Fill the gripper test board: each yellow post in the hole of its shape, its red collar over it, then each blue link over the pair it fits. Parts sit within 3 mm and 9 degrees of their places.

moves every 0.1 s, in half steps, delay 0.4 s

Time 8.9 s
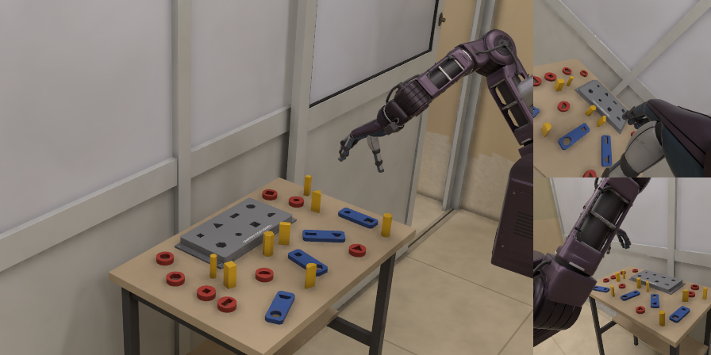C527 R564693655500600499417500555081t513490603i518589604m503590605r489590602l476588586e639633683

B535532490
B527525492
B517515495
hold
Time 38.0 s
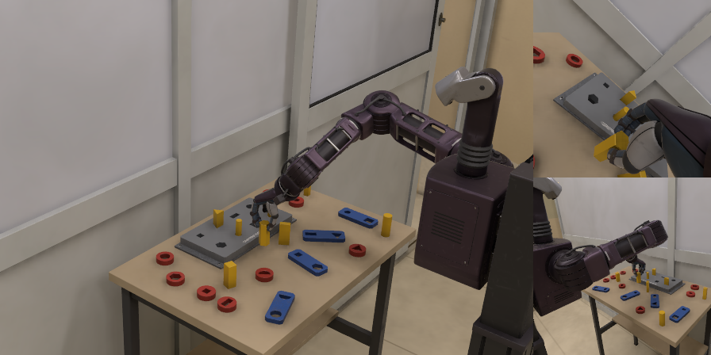C527 R511745670500600500423501563019t513524604i520556605m506556604r492534553l483533547e581677693

R473510497
Rr500501498l500501499
hold
hold
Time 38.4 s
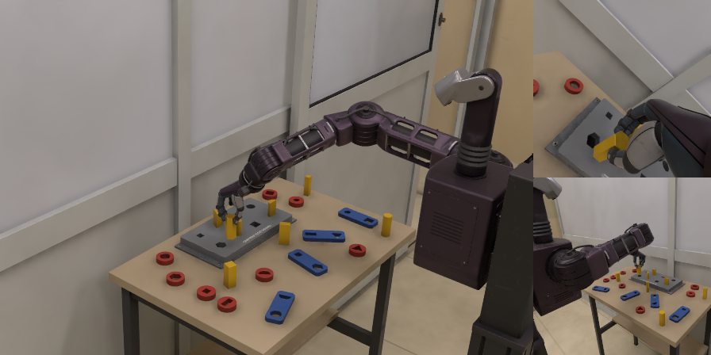C527 R490742669501600499420502560019t513524604i520556605m506556605r492534550l482533545e570681680

R499500498
hold
R501510497502496503500
R501520497503492505500e507520512
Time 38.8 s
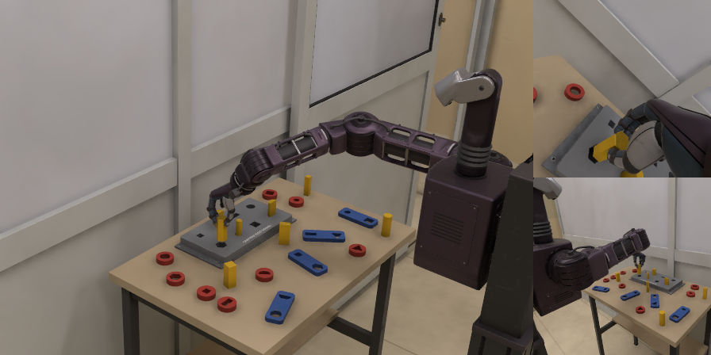C527 R487744669501600500420501560019t513524604i520556605m505556605r492534548l482534544e568685678

R502522499502492503500e504526511
R501516497e504524507
R501514497
R501516497
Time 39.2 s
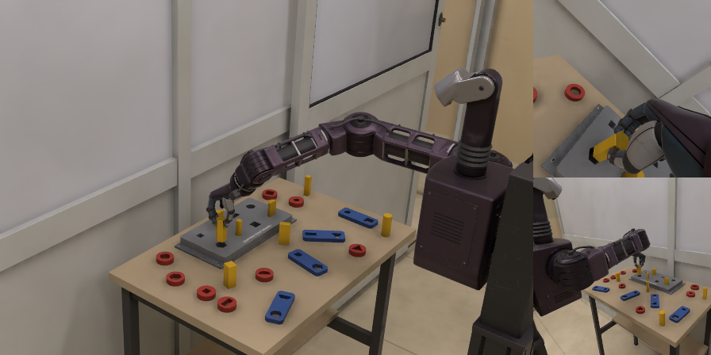C527 R486745669499600500419499559019t513524604i520556605m505556605r492534548l482534544e568686678

R502518499
R502520499t500513496r499501499l500501499
R501520497
R501516497
